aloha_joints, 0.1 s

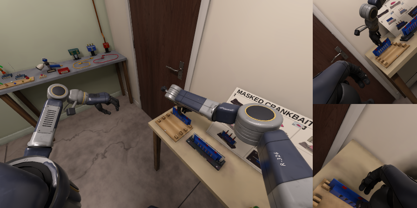R joints -7 86 -103 45 59 -79 96, 648 -1 79, 0 0 -100, 81 -59 0, 18, tips 15 30 125, 23 63 125, 7 63 125, -10 40 66, -21 39 59. L joints 77 54 -53 83 96 -86 -56, 483 362 163, 21 -26 -94, -61 72 -34, 30, tips 15 -24 124, 24 -69 125, 6 -70 125, -10 -40 66, -21 -39 60. Torso joints 586. Base. Camera 115 24 614, 71 19 -68, 26 -97 0
[1.343, 0.949, -0.921, 1.455, 1.669, -1.495, -0.982, 0.31, 0.015, -0.024, 0.124, 0.024, -0.069, 0.125, 0.006, -0.070, 0.125, -0.010, -0.040, 0.066, -0.021, -0.039, 0.060, -0.130, 1.507, -1.804, 0.784, 1.030, -1.383, 1.671, 0.19, 0.015, 0.030, 0.125, 0.023, 0.063, 0.125, 0.007, 0.063, 0.125, -0.010, 0.040, 0.066, -0.021, 0.039, 0.059, 0.586, 0.000, 0.000, 0.000]

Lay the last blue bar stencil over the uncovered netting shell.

[1.343, 0.949, -0.921, 1.455, 1.669, -1.495, -0.982, 0.31, 0.015, -0.024, 0.124, 0.024, -0.069, 0.125, 0.006, -0.070, 0.125, -0.010, -0.040, 0.066, -0.021, -0.039, 0.059, -0.131, 1.503, -1.805, 0.786, 1.027, -1.382, 1.676, 0.19, 0.015, 0.030, 0.125, 0.023, 0.063, 0.125, 0.007, 0.063, 0.125, -0.010, 0.040, 0.066, -0.021, 0.039, 0.059, 0.586, 0.000, 0.000, 0.000]
